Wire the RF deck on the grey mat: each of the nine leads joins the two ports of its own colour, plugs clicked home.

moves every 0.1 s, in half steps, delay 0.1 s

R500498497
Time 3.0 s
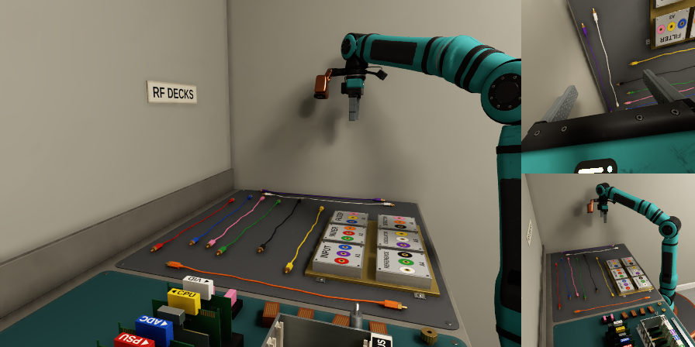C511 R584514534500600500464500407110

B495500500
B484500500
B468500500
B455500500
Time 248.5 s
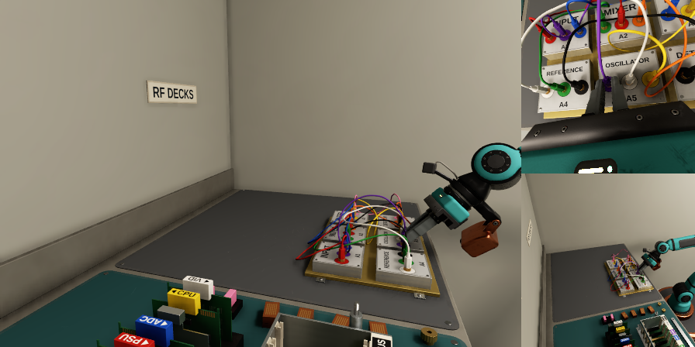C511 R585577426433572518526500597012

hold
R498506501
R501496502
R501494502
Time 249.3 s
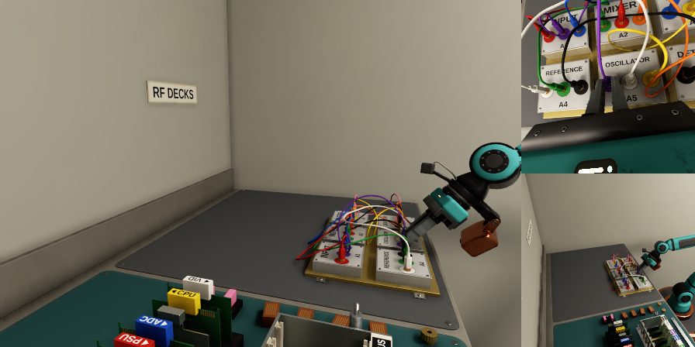C511 R585577426434573518526500597012

hold
R502498499
hold
hold
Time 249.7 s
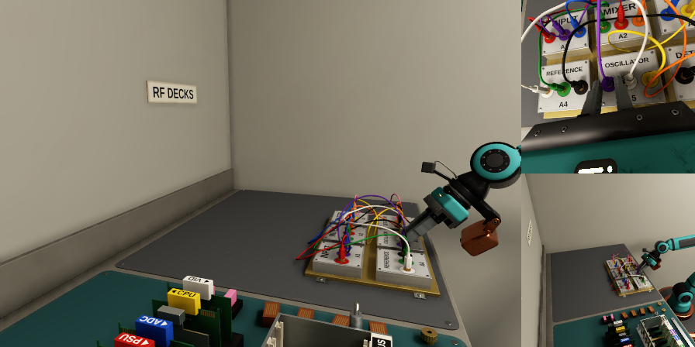C511 R585576427434573518526500597021

hold
hold
hold
R498500501
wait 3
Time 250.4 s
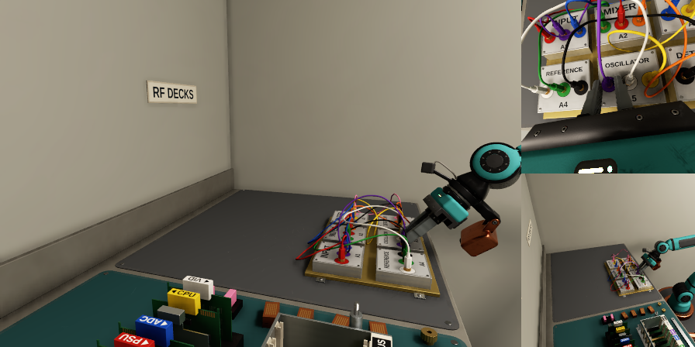C511 R585577427434573518526500597021

R518476494
R539456489500500497500
R564446483499500491500
R578448481496500484500
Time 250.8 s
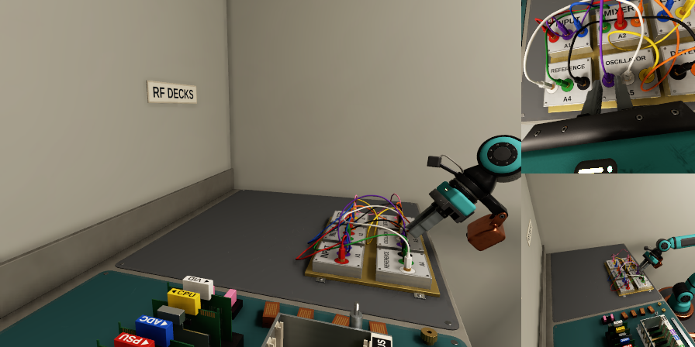C511 R589572425435574518526499597021

R564428483491500467500
R542400487487500451529
R523382484486500446500
R518382477488500452500
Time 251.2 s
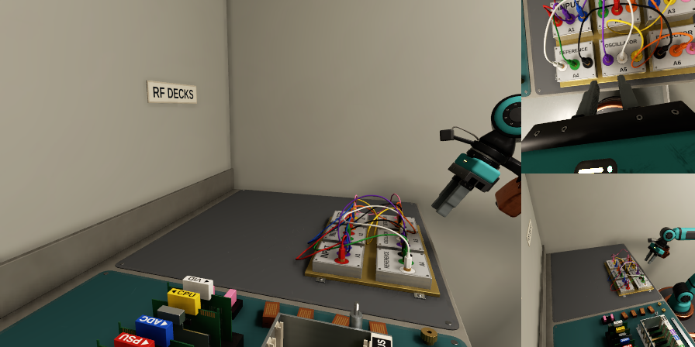C511 R600554421457589512526500597050

R518402470489500461500
R517428468491500467500
R509462479
R505484489497500490500
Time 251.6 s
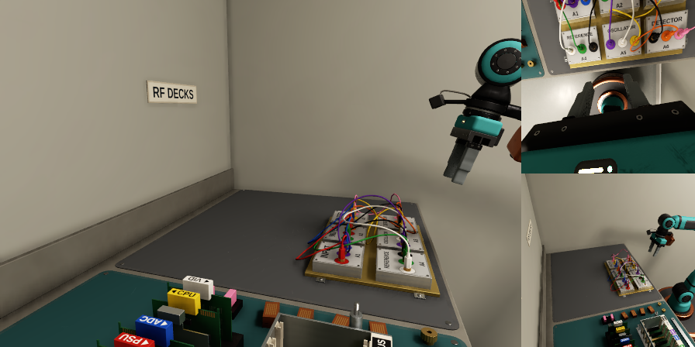C511 R603540416476597507526499597050

hold
hold
hold
hold
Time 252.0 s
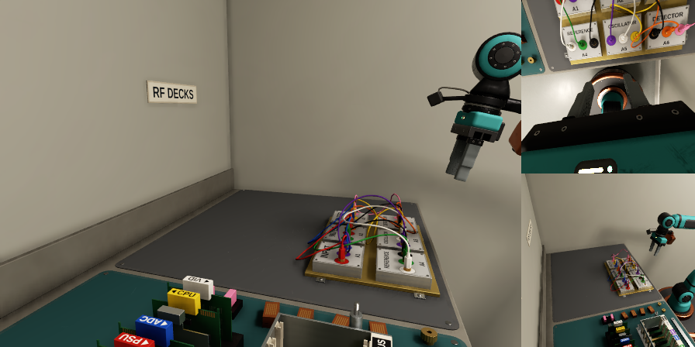C511 R604539416478597507526499597050

hold
hold
hold
hold
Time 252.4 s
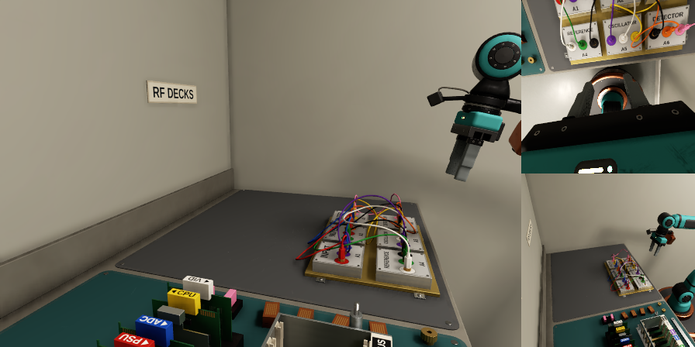C511 R604539416478597507526499597050

hold
hold
